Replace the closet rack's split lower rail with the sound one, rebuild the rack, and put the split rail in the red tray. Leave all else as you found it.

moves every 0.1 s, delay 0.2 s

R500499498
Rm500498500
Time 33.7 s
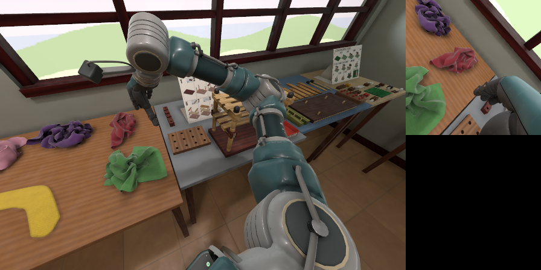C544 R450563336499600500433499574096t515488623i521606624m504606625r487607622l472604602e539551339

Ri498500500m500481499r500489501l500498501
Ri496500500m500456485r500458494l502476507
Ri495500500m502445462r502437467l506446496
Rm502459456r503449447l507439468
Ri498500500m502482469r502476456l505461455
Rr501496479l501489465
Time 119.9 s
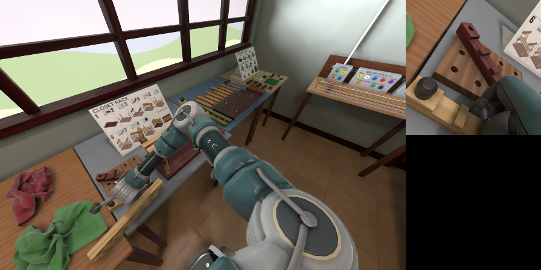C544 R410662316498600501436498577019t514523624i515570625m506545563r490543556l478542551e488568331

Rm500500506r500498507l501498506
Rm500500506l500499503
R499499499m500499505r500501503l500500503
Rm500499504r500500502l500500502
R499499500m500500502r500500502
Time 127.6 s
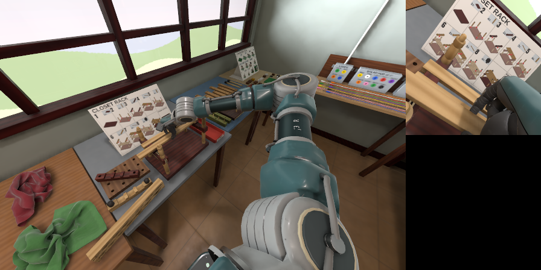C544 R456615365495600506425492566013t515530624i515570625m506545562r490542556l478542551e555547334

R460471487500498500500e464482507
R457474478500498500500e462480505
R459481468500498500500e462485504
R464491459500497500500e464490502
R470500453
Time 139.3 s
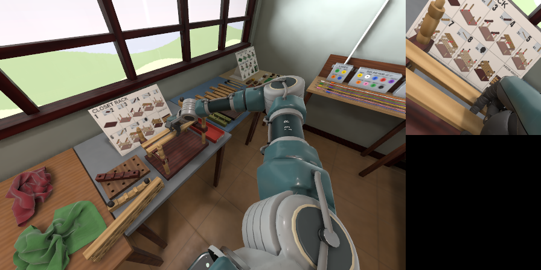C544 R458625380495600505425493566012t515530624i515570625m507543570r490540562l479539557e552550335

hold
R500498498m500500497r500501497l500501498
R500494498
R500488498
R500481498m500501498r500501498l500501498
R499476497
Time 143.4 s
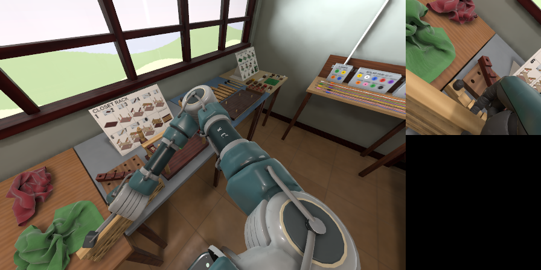C544 R422639293495600504415494553013t515530624i515570625m507545563r490543556l478541551e495558335

R500508499
R501507498
R500505499
R500503499
R500502499
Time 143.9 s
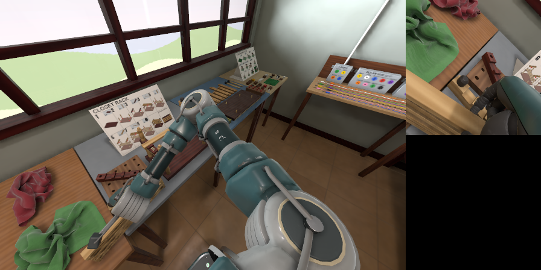C544 R422644293496600504415494553013t515530624i515570625m507545563r490543556l478541551e494561335

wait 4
R500500499
hold
R500501499
hold
hold
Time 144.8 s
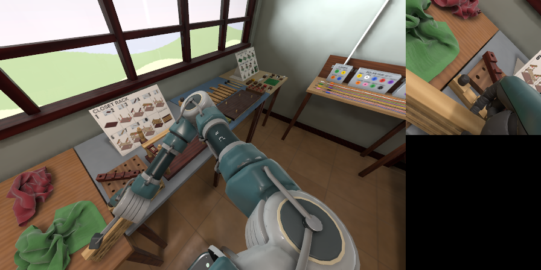C544 R422645293495600504415494553013t515530624i515570625m507545563r490543556l478541551e494562335

hold
Rt501506499i501494499
R500500499t500501500i500499500
Rt500499500i500501500
Rt500499500i500502500
Rt500498500i500502500
hold
Ri500501500
Rt500495500m500499505r500499502l500499503
Ri500499500m500498507r500498506
R499499499m500498508r500499505l501498504
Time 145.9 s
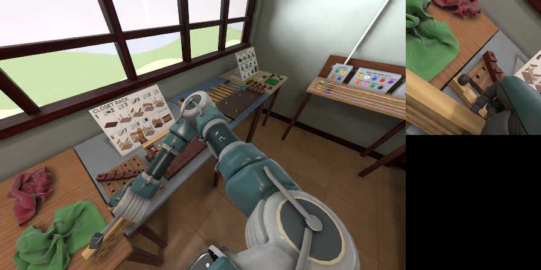C544 R422646293496600504415494553017t515527624i515573625m507545563r490543556l478541551e494562335

Rm500500506r500499503l501499504
Rm500501504r500498504
R499497499t501499500l500500503
R500493499m500500502
R500487500t500499500r500500502l500500502
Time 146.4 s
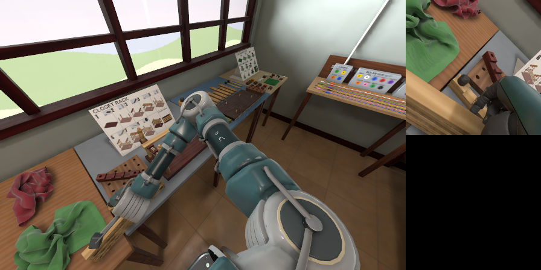C544 R421645293496600504415494553020t514522624i515572625m507543572r490540562l479539557e494562335

R501482503
R501477511r500501501
R503474521e521476506
R505472533500501500500e531471508
R506469541500502500500e537471507
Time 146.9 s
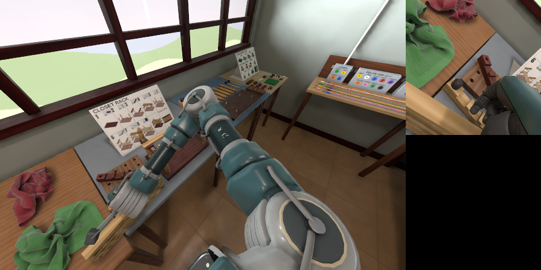C544 R422639295496600504415494553021t515521624i515572625m507543574r490540566l478539559e497557336

R506467544500503500500e540474506
R506466545e537476502
R506467545500502500500e536478500
R506467545500503500500e534481499
R507468546501503501500e530485497
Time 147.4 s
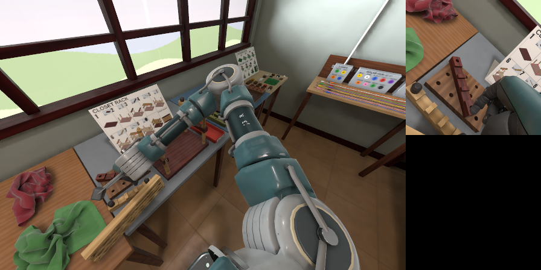C544 R424623316496600504417494556021t515521624i515572625m507543574r490540566l478539559e514543339

R508469547501503501500
R510474548500503500500
R513479549500503500500
R516485550501503500500e523498497
R519492551501503500500e521502498
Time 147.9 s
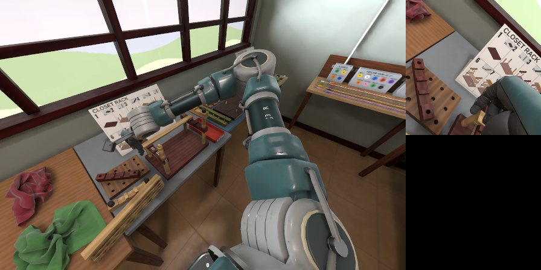C544 R428608337495600504420493559021t515521624i515572625m507543574r490540566l478539559e529535337

R520497551e520504498
R522504551500502500500
R523509550500503500500
R524515547501503500500e513522502
R524519542501502501500e511522502
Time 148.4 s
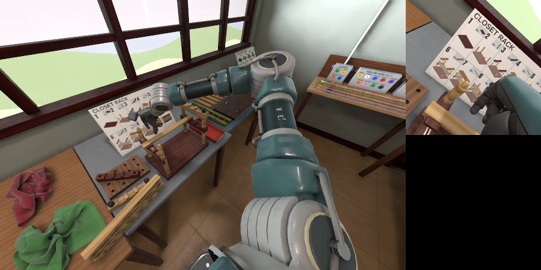C544 R438603366495600504423494563021t515521624i515572625m507543574r490540566l478539559e539537336

R522522535501502501500
R516521524
R509519512
R504513504
R501506500
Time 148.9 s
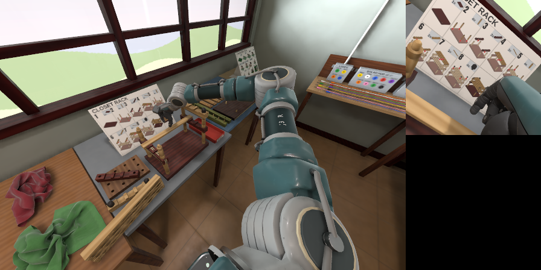C544 R449613386495600505425493566021t515521624i515572625m507543574r490540566l478539559e544545337

hold
R500499498
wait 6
R500503497
R500509497
R500515497
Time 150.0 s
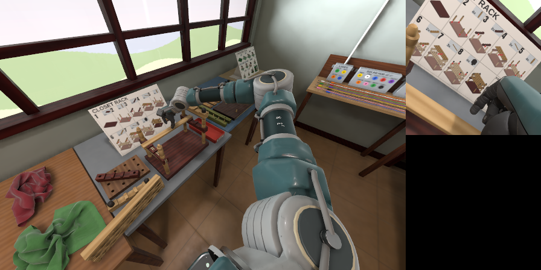C544 R450617388495600505425493566021t515521624i515572625m507543574r490540566l478539559e544547337

R499517498
R499515498
R500511498
R500505498
hold
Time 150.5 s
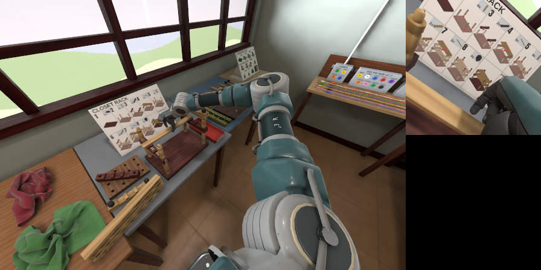C544 R450623388495600505425493566021t515521624i515572625m507543574r490540566l478539559e543549338

hold
Rt500502500i500498500
Rt500505500i500496500
hold
Rt500504500i500501500
Rt500503500
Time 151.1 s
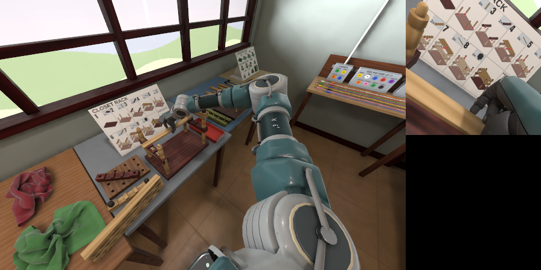C544 R449625388495600505425493566019t515523624i515571625m507543574r490540566l478539559e542550338

Rt500503500
Rt500503500
Rt500504500
hold
Rt500502500i500497500
Rt501506498i501491498m500500498r500500498l501500498
Rt501512496i502486497m500500497r500500497
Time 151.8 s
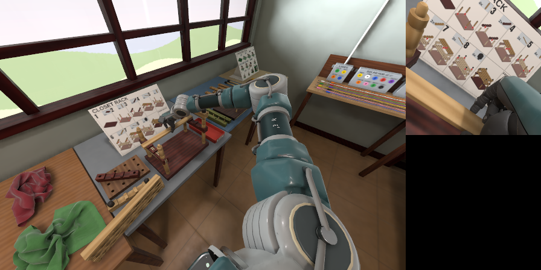C544 R450625388495600505425493566013t515530624i515573625m507543574r490540566l478539559e542550338

Ri502486497m500500497l501500497
Rt501513496m500500497r500500497
Rm500500497r500500497l500500498
Rm500500497l500500498
Rm500500497r500500497l500500498
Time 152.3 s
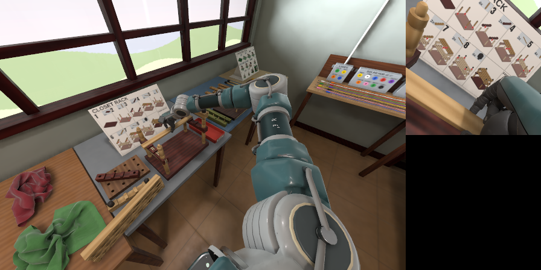C544 R450625388495600505425493566012t515530624i516570625m507543570r491540562l479539556e542550338

hold
R500498498m500500497r500501497l500501498
R500494498
R500489498m500500497l500501498
R500481498m500501498r499501499e501491499
R499476497
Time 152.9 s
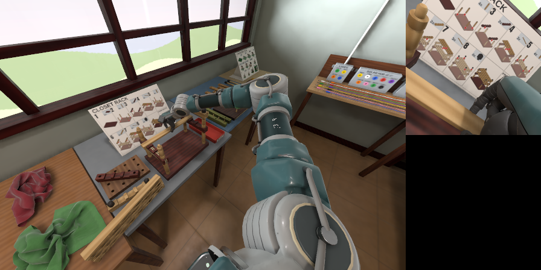C544 R450624387495600505425493566012t515531624i516570625m507544565r491541557l479540553e543550338

R495478492500500499500
R491484484m500501499r500501499l500501499
R484491475
R480496467
R480497466
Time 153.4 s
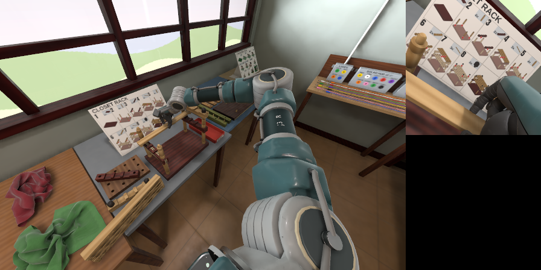C544 R447615384495600505425493566012t515531624i516570625m507545563r490542556l478541551e543546337

R484493469e491494501
R491484474
R496476475500499500500
R495475470500498500500
R491478463
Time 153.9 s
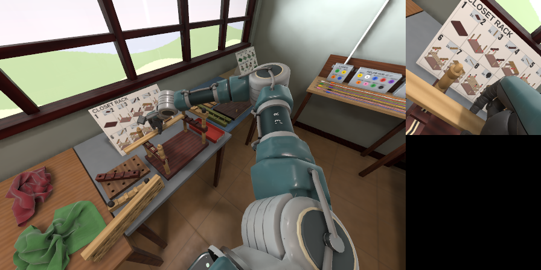C544 R440612370495600505425493566012t515531624i516570625m507545563r490542556l478542551e540543337

R486480455500498500500e491488499
R483480450500497500500e487485499
R482479448500496500500
R482479448499497500500
R483479448499497499500
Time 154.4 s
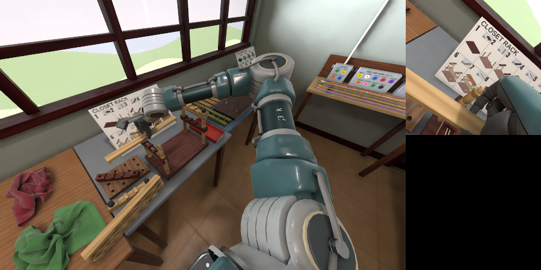C544 R434600349495600505422493563012t515531624i516570625m507545563r490542556l478542551e538537337

R483480448500497499500e475482497
R483483447500496500500e472481495
R483486447500496500500
R485495447500497500500
R486505448500497500500
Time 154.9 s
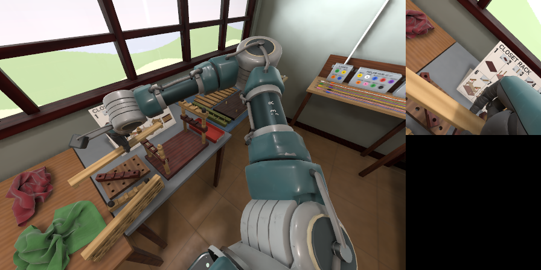C544 R425590323495600505419493558012t515531624i516570625m507545563r490542556l478542551e526529336

R490519453
R493531459499498500500e466508498
R498543468499498500500e468518499
R501549475e473524502
R503553482e476531503
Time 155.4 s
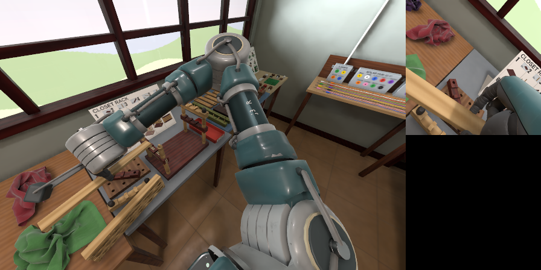C544 R420599301494600504417493555012t515531624i516570625m507545563r490542556l478542551e509527334

R504554487
R505550490
R504543492
R502532494e491524500
R501522496e493513499
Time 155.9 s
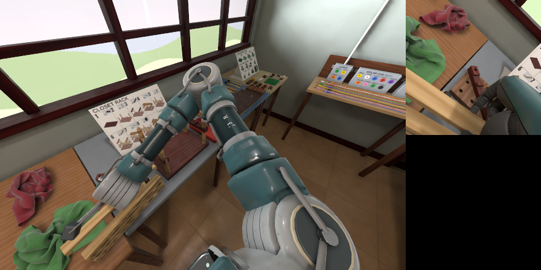C544 R421624293494600504416493554012t515531624i516570625m507545563r490542556l478542551e497542335

R500511498e496505499
Rt502512497i501487497r500501500e500504500
hold
hold
hold
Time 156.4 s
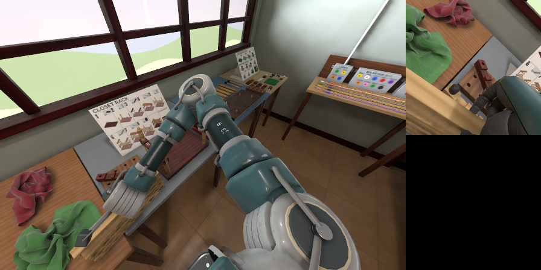C544 R422633293494600504416493554012t516530624i515570625m507545563r490542556l478542551e494550335

hold
R501504500501498499500
R502508501501497499500
R502511500
R501510499
R500509498
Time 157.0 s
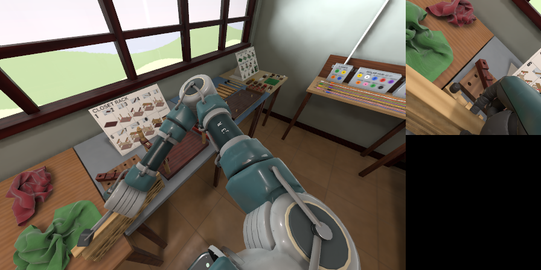C544 R422634293495600504415494552013t516530624i515570625m507545563r490543556l478542551e494550335

R499508499
R499507499
R500505499
R501503498e498499499
Re498497499
